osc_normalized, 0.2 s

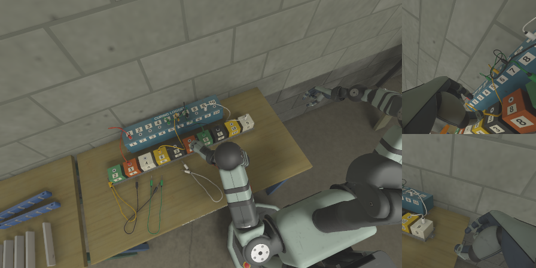R 505 -306 1074, 7 57 -82, 99 -14 -1, 15, tips 13 20 104, 12 59 106, 6 36 62, -8 34 55. L 540 255 970, 51 34 -79, -70 -37 -61, 16, tips 12 -20 105, 13 -59 105, 5 -36 62, -8 -34 56. Base. Camera 116 325 1915, 45 -12 -89, -37 -93 -6

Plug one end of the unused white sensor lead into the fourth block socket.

[0.001, 0.002, 0.000, 0.000, 0.000, 0.000, 0.62, 0.000, 0.000, 0.000, 0.000, 0.000, 0.000, 0.000, 0.000, 0.000, 0.000, 0.000, 0.000, -0.111, 0.051, -0.044, -0.149, -0.068, 0.150, 0.62, 0.000, 0.000, 0.000, 0.000, 0.000, 0.000, 0.000, 0.000, 0.000, 0.000, 0.000, 0.000, 0.000, 0.000, 0.000]
